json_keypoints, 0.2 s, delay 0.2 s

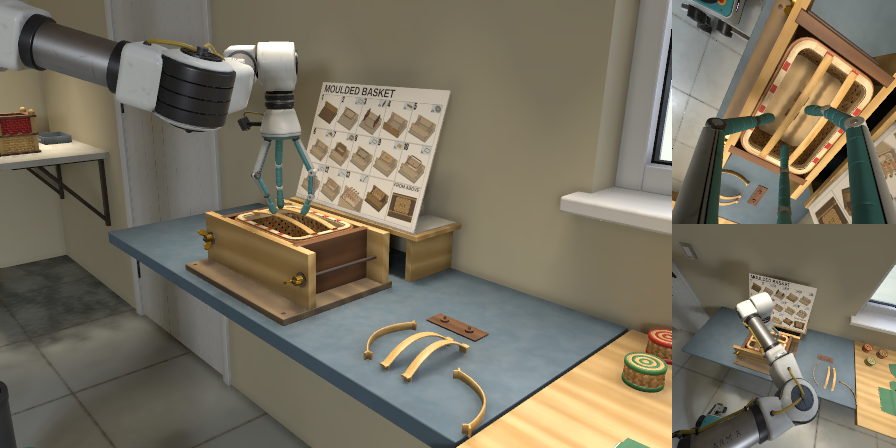R 566 -323 168, 0 -1 -100, 100 -10 0, 61, tips 0 -23 200, 38 21 204, -38 23 204. Base. Camera -230 -1215 483, 70 65 -28, 68 -73 0
{"arm": {"points": [565.3, -321.9, 287.7, 525.0, -319.0, 167.6, 606.0, -327.1, 167.9], "thumb": [0.0, -23.0, 199.6], "index": [38.2, 21.1, 203.9], "middle": [-38.2, 23.0, 204.0]}, "base": [0.0, 0.0, 0.000]}

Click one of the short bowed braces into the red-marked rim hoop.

{"arm": {"points": [545.6, -435.0, 289.9, 519.1, -438.8, 169.8, 572.9, -435.9, 170.0], "thumb": [0.0, -23.1, 199.5], "index": [20.6, 12.1, 199.9], "middle": [-20.9, 11.7, 199.8]}, "base": [0.5, 0.1, 0.000]}
